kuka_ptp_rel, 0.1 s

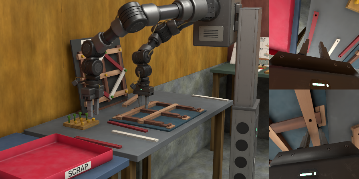R joints 68 -4 -118 69 -58 -12 -94, 454 -14 825, 0 0 -100, 98 -19 0, 29. L joints 86 58 -126 75 -52 7 -78, 481 561 932, 0 0 -100, -15 -99 0, 34. Torso joints 904. Base. Camera -353 2195 1432, 35 -91 -21, -93 -36 0

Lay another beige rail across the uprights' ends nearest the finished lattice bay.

R: GRIP(0.0)
